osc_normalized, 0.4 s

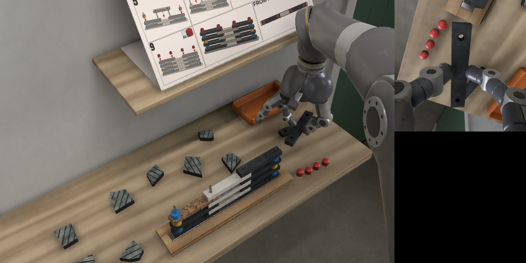R 724 -81 133, 1 1 -100, 69 72 1, 15, tips 0 -21 175, 30 95 176, 0 17 178, -30 103 173. Base. Camera 64 249 847, 69 -7 -72, -17 -98 -6

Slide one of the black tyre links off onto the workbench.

[0.042, -0.089, -0.519, 0.008, -0.005, 0.149, 1.00, 0.000, 0.000, 0.000, 0.000, 0.000, 0.000, 0.000, 0.000, 0.000, 0.000, 0.000, 0.000, 0.000, 0.000, 0.000]
